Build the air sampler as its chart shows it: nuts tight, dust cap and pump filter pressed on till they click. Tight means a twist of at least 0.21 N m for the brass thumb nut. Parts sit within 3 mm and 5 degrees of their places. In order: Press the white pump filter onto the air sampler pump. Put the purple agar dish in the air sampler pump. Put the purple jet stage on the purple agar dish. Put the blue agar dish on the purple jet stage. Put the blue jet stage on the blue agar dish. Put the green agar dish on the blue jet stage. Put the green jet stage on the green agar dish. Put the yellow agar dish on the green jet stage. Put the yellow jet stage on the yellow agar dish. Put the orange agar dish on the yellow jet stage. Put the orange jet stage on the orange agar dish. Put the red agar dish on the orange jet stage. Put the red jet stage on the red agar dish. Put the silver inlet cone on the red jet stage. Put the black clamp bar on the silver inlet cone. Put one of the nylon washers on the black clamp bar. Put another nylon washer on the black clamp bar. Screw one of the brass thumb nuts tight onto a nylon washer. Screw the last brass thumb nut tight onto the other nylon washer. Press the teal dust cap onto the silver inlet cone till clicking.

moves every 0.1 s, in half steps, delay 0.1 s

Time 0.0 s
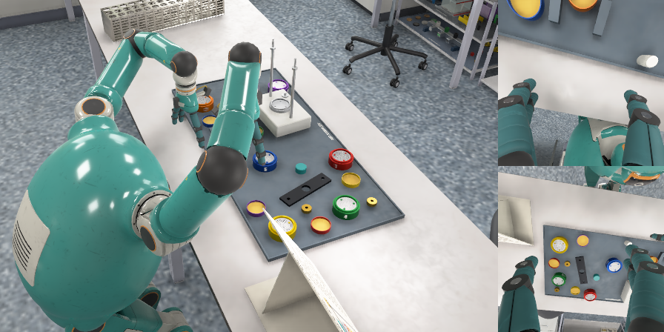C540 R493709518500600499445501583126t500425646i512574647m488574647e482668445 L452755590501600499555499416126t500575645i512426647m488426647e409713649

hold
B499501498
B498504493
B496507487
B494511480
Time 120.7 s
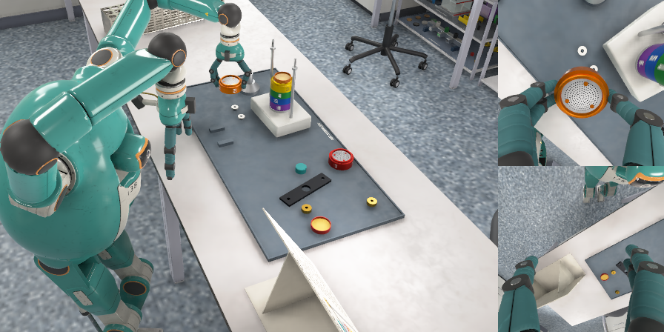C540 R457686483500600499509501600126t500425646i512574647m488574647e402646434 L488736632501600501597500475068t500544645i512459646m488459646e422679668

L579446476498500501500
L584450487e573478454
L588462501e567480453
L591474514e566488451
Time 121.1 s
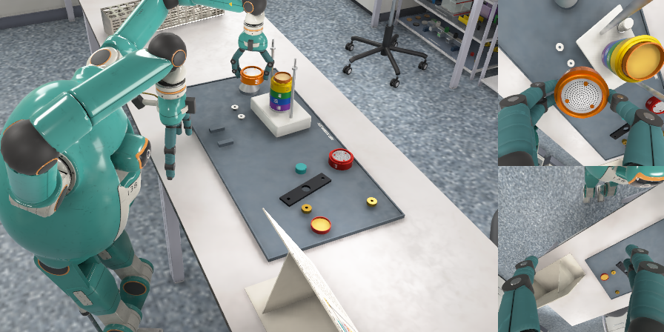C540 R457686483500600499509501600126t500425646i512574647m488574647e402646434 L506725629500600500597500476068t500544645i512459646m488459646e438675659

L588488520
L579498524
L559508522500502500500
L539510518
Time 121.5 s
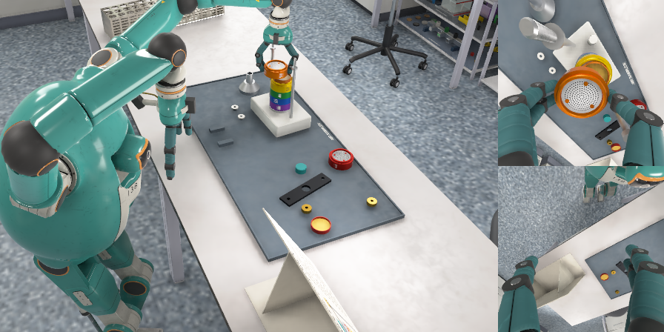C540 R457686483500600499509501600126t500425646i512574647m488574647e402646434 L523724633499600500597501475068t500544645i512459646m488459646e450676649

L521506511
hold
hold
hold
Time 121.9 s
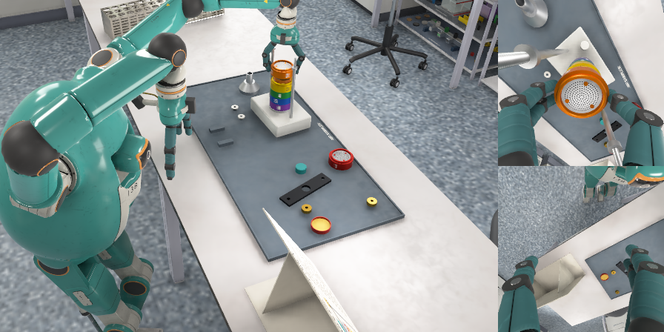C540 R457686483500600499509501600126t500425646i512574647m488574647e402646434 L526725634499600500597501475068t500544645i512459646m488459646e452676647

L500510500501500497500
L503522501501500494500
L501526502
L498520501
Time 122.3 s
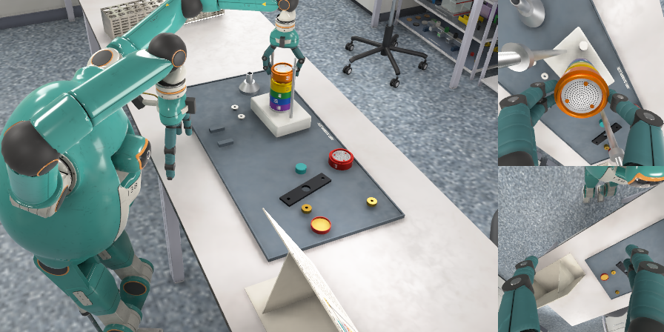C540 R457686483500600499509501600126t500425646i512574647m488574647e402646434 L526728634502600501597498475068t500544645i512459646m488459646e451677649

L498514501
L500510500
L500510500
L500508500
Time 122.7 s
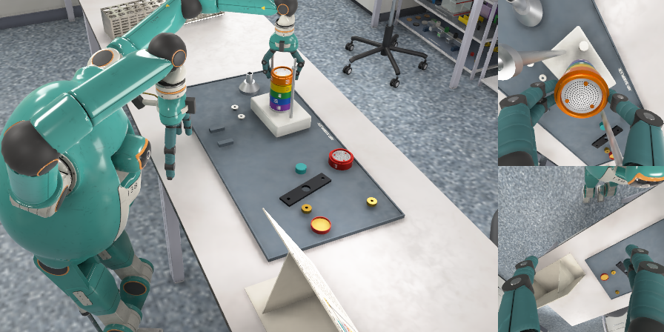C540 R457686483500600499509501600126t500425646i512574647m488574647e402646434 L526731634502600501597498475068t500544645i512459646m488459646e451678650

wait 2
L500502500t500492500i500507500m500507500
Lt500499500i500500501m500500501
L500500500t500501500i500498500m500498500
L500496500t500503500i500497500m500497500
L500482500t500504500i500496500m500496500
